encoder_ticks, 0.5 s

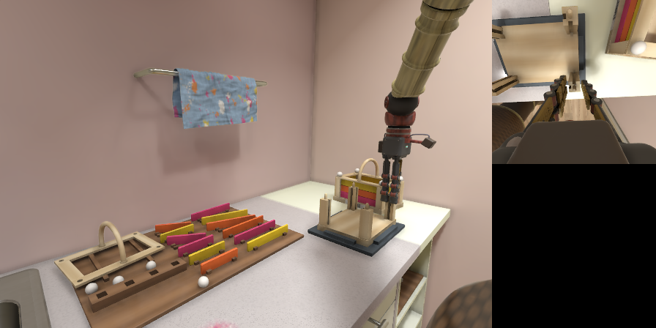R joints 51 29 27 76 0 48 -55, 450 -507 110, 0 0 -100, 8 -100 0, 32. Torso joints 329. Base. Camera 115 313 351, 78 -60 -18, -61 -79 -1
2623,2378,2356,2912,2051,2591,1420,32,329,0,0,2048

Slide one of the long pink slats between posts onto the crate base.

2622,2366,2349,2915,2051,2607,1424,32,329,0,0,2048
